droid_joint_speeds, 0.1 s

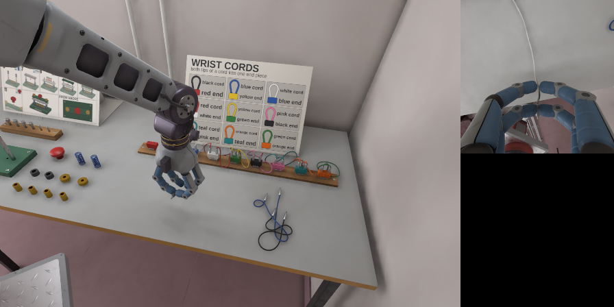R joints -23 15 118 -1 51 77, 716 170 102, -5 -4 -100, 61 -79 0, 2, tips 19 -7 139, 18 11 137, -18 9 130, -18 -9 131. Torso joints 300. Camera 601 -259 622, 38 63 -67, 87 -49 3

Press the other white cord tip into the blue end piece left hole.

[0.00, 0.00, 0.00, 0.00, 0.00, 0.00, 0.90, 0.000, 0.000, 0.000, 0.000, 0.013, 0.011, 0.000, 0.000, 0.000, 0.000, 0.000, 0.000, 0.000]
